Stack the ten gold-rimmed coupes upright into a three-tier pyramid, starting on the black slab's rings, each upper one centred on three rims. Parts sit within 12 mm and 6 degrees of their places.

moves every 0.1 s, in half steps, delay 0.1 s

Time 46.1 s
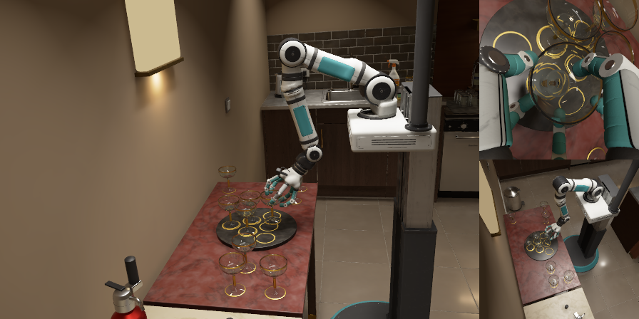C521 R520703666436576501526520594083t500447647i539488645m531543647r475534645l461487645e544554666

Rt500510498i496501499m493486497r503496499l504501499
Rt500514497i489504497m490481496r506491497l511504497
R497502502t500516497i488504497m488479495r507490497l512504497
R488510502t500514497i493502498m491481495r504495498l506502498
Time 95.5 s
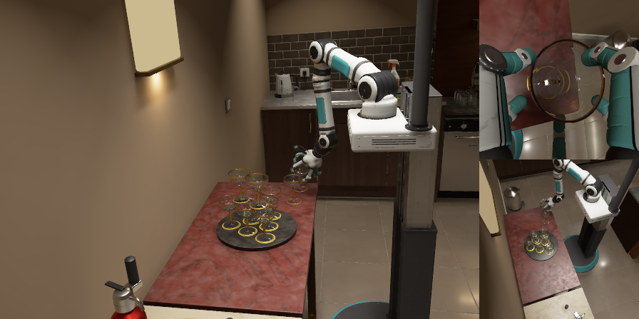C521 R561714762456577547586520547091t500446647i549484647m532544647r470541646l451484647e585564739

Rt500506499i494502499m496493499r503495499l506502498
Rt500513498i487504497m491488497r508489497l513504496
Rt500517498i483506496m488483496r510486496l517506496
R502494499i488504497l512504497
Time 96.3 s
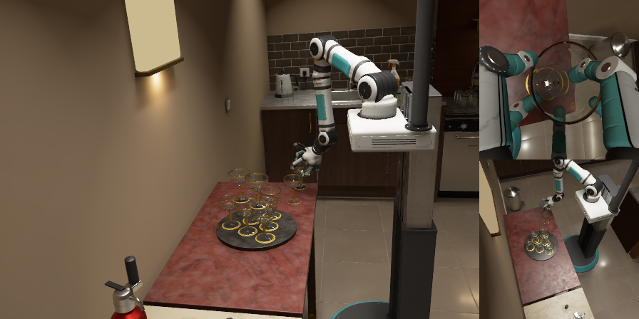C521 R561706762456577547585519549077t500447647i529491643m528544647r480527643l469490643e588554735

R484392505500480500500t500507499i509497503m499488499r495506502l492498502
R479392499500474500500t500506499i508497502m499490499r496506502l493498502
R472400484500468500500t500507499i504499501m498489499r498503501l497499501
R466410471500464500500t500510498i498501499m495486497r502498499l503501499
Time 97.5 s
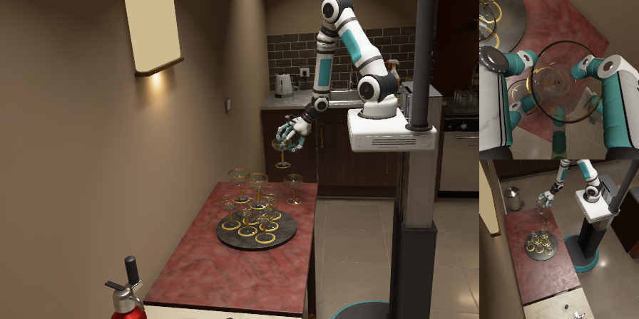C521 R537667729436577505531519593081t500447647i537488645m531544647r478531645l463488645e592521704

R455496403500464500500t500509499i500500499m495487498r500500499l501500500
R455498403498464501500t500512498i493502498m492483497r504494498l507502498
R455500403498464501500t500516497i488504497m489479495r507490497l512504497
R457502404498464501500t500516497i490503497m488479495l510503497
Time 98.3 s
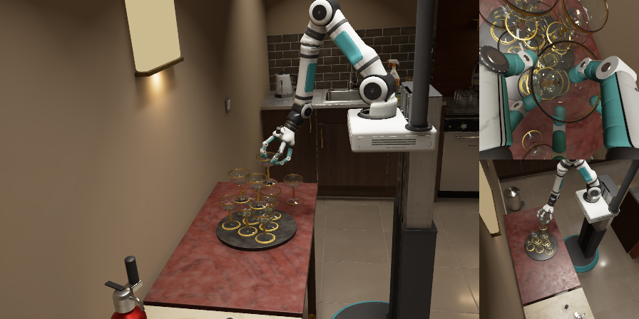C521 R517669687442577473481519596078t500447647i532490643m530544647r480528644l467489644e576523690

R488510482500492503500t500506500i507498502m499491499r496506502l493498502
R499502496t500508499i502499500m497489498r499502500l498499500
Rt500511498i496501499m494485497r502497499l504501499
Rt500515497i490503497m490481496r506491497l510503497
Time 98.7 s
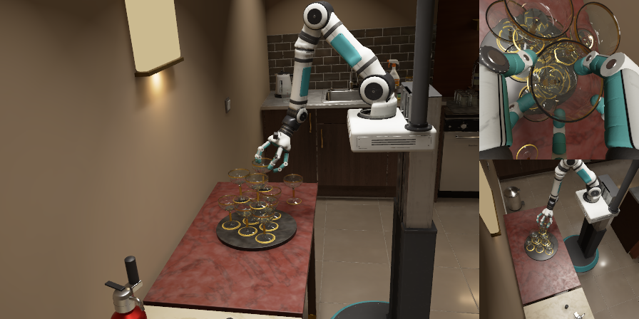C521 R515671683443576470476519595083t500446647i539487645m531543647r476534645l461487646e574524690

Rt500516497i490503497m489480495r506491497l510503497
Rt500514497i495502498m491481495r503496498l505502498
R502498503t500511498i503499501m495484497r498502501l497499501
R504498505t500509499i507498502m497487498r496506502l494498502
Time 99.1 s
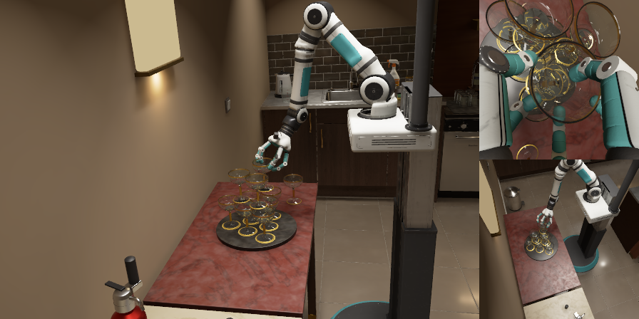C521 R515671683443576470476519595077t500447647i530490643m530544647r480527643l469490643e574525690

Rt500507499i509497503m499489499r496506502l493498502
Rt500506499i508498502m499491499r496506502l493498502
Rt500507499i504499501m497489499r498503501l497499501
Rt500511498i497501499m494486497r502498499l503501499
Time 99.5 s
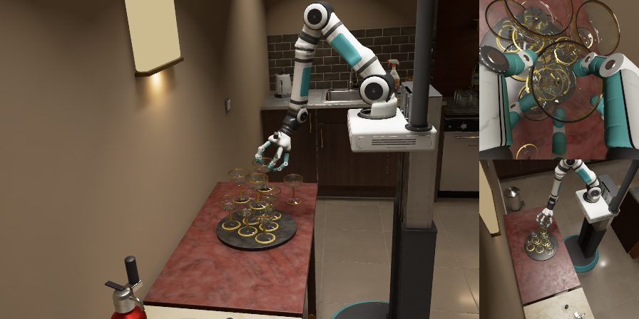C521 R515671683443576470476519595083t500446647i539487646m531544647r476533646l461487646e574525690

R499502498t500515497i490503497m490481496r506492497l510503497
R491512495t500516497i489503497m489479495r507491497l511503497
R488520492t500515497i494502498m491480495r504495498l506502498
R489524493t500512498i502499501m495483497r499501501l498499501
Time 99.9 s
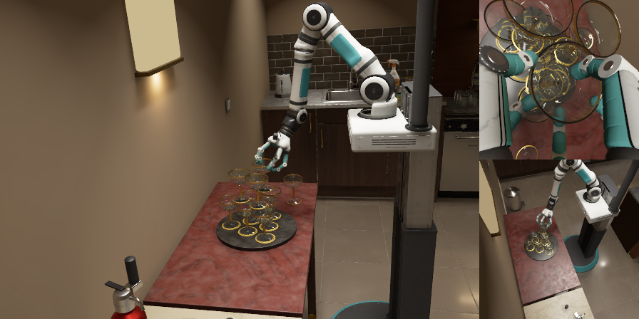C521 R513673683443576470476519595077t500447647i531490643m530544647r481527643l469490644e570527690

R495522497t500509499i507498502m497486498r496505502l494498502
R502516499t500507499i509497502m498488498r495507502l492498502
R503508500t500506499i508498501m499491498r495506501l493498501
Ri505498501m498491499r497504501
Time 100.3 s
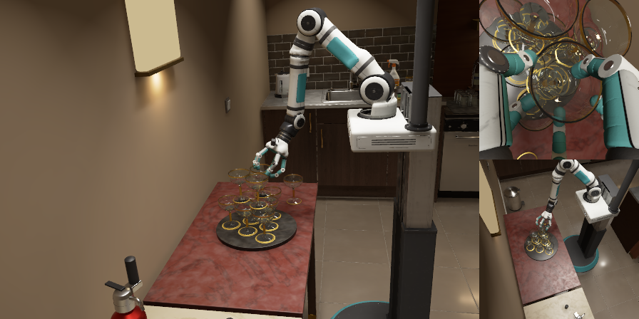C521 R512678682443576470476519595082t500446647i537488645m531543647r477532645l463488645e567530691

Rt500510498i498500500m494487498r501498499l502500499
Rt500514498i491503498m490482497r506492498l509503498
Rt500517497i487504496m488479495r508489496l512504496
Rt500508499i497501499m495489498r502497499l504501499
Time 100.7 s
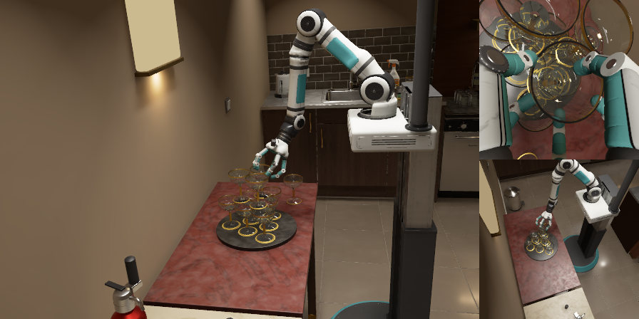C521 R512678682443576470476519595079t500447647i534489644m530544647r479529644l466489644e567530691

Rt500499500i507498502m502500500r495506502l493498502
Rt500499500i510497503r495507502
Rt500499500m502500500r496506502l493498502
Rt500499500i504498500m501500500r497504500l496498500
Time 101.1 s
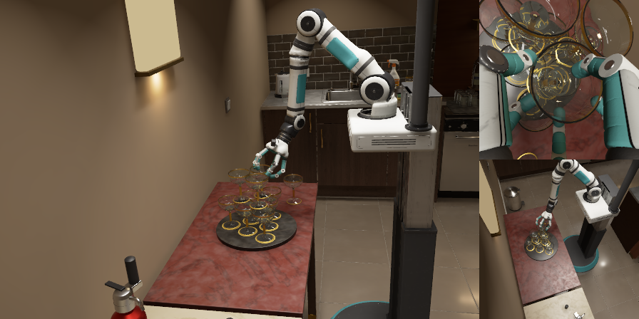C521 R512678682443576470476519595084t500446647i538488645m531545647r476532645l462488645e567530691

Rt500498500i503499500m501500500r498503500l497499500
Rt500495500i506498500m504503500r496505500l494498500
Rt500492500i513496501m506507500r492511501l487496501
R503500500t500490500i517495501m507508500r490514501l482494501
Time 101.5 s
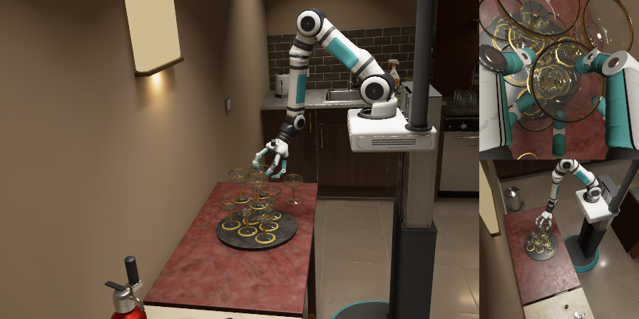C521 R512678682443576470476519595092t500442647i544486645m534547647r473537645l457486645e567530691

Ri515495501r491512501l485495501
Rt500497500i509497500m502502500
Rt500501500m499500500
R510490503500502500500t500502500m499499500
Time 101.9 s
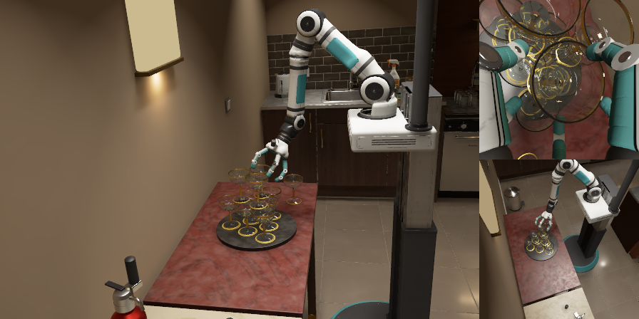C521 R512678682443576470476519595114t500434647i560480647m539553647r463551647l440481647e567531691

R525478508500504500500m499498500l499500500
R543476522500510497500r500501500
R561484538500520497500m499499500
R569496555500528497500
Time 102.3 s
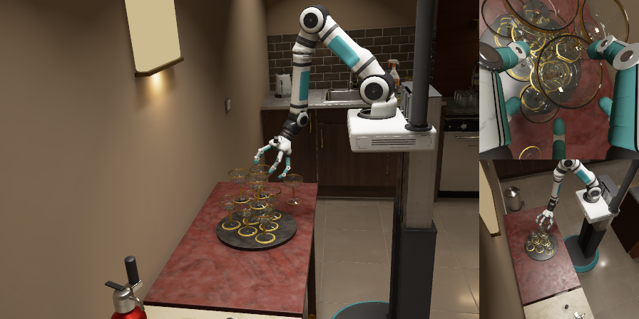C521 R518674685442577474482519596112t500435647i561480646m538552647r463551647l440480647e573526693

R565506566500532497500
R560514572500532497500
R559522573500530497500
R557526572500530497500
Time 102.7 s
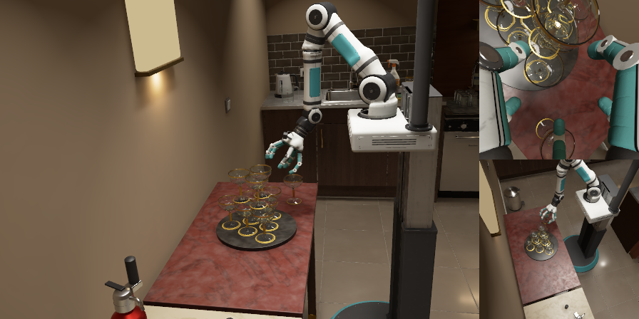C521 R532677700439578488505520598112t500436647i561480646m538552647r463552647l440481647e579527703

R557528572500530497500
R559528571502528496500
R558528569502526496500
R557530567500526497500
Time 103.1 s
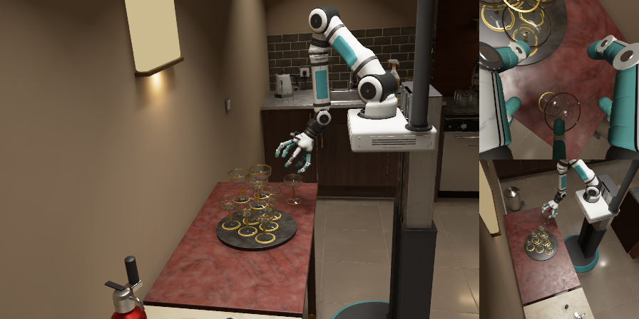C521 R544683716439579501527519594112t500436647i561480646m538552647r463552647l440481647e585532716

R552532566500526497500
R540530553500520497500
R523528535500514497500
R509522518500508497500
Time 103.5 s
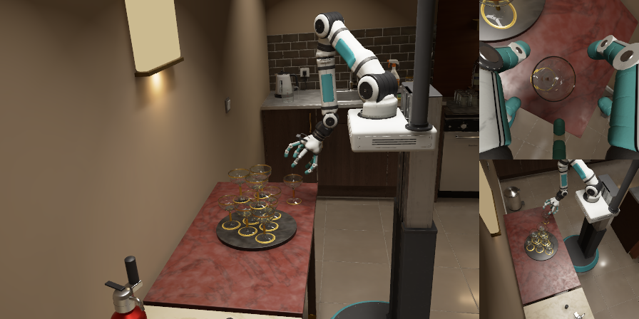C521 R554690730442580511542519589112t500436647i561480646m538552647r463552647l440481647e590539725

hold
R500500500
hold
R502498499
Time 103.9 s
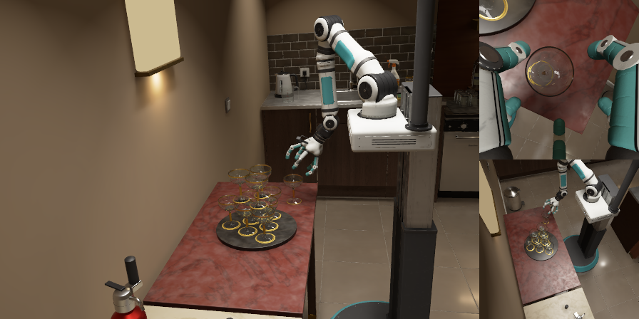C521 R554692731443581512545519588112t500436647i561480646m538552647r463552647l440481647e589540726

hold
hold
R500498497
R502498496
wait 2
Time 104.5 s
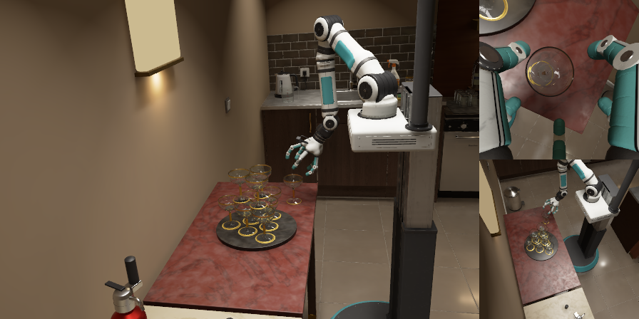C521 R554692731443581512545518588112t500436647i561480646m538552647r463552647l440481647e589540726

hold
R495524497
R491550495
R486572496
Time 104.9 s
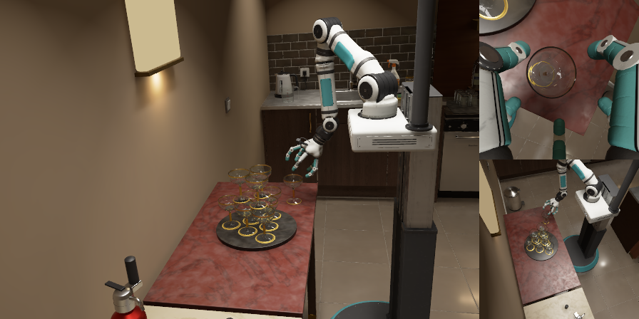C521 R553698730443581512544519588112t500436647i561480646m538552647r463552647l440481647e586545729

R485578497
R490568497
R494548499
R499524498
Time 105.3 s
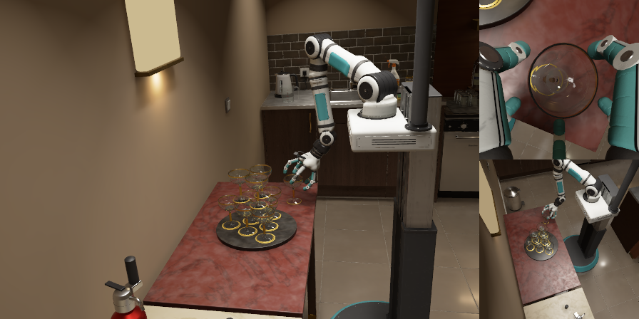C521 R550713730443581512544519588112t500436647i561480646m538552647r463552647l440481647e580561734

hold
hold
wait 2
Rt500503500i496501500m498498500r502497500l503501500
Rt500507500i493502500m496495500r504494500l506502500
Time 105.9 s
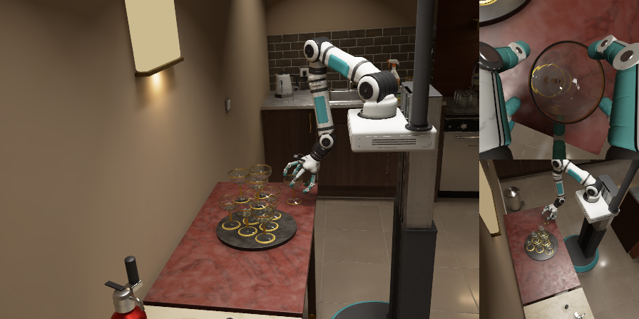C521 R550713730443581512544518588111t500436647i560480646m537552647r463551647l440481647e579562734

Rt500510500i490503500m495492500r506492500l509503500
Rt500510500i489504500m494491500r506491500l511503500
Rt500510500i495502500m494491500r503496500l509503500
Rt500499500i495502500m500500499r503496500l505501500
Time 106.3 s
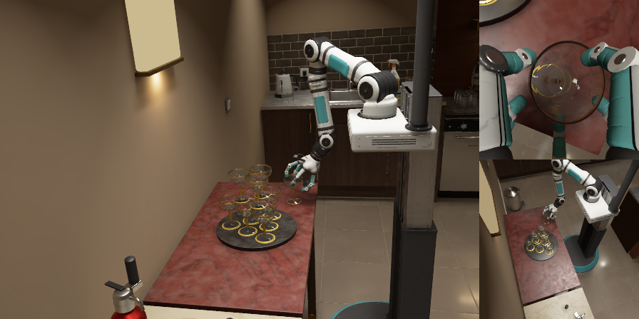C521 R550713730443581512544518588092t500446647i549484646m532545647r469542647l451484647e579562734

Rt500502499m498497499l502501499
R502500499t500508498i490503498m493490498r506491498l508503498
Rt500514497i484505496m489484497r510486496l515505496
Rt500515497i484505496m488482496r510486495l516505496
